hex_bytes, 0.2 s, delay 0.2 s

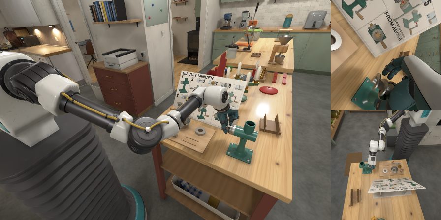R 260 493 544, 23 93 -27, 52 12 84, 52, tips 15 13 124, 24 81 125, 6 81 125, -10 40 66, -22 40 59. Base. Camera 1492, -4 56 83, 100 8 0

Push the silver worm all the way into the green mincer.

86381F79082D6908A6749800800800800800800800800800800800800800800800800800800
